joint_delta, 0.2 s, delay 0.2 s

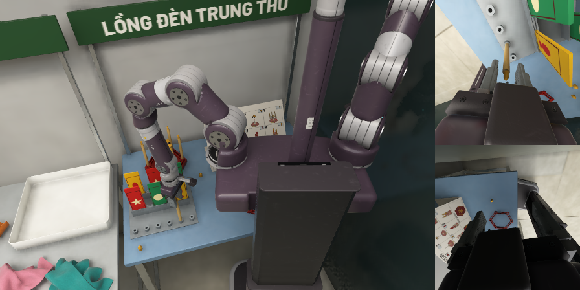R joints 32 16 12 141 1 11 35, 260 -310 384, 0 0 -100, -93 -38 0, 94. L joints 73 42 59 92 -1 -12 -2, 128 404 146, 0 -1 -100, 94 -35 0, 36. Torso joints 965. Base. Camera -590 164 1140, 72 6 -69, 4 -100 -5

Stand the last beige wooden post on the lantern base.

R500500500500498500503500 L499531503473504491498500 B500500500
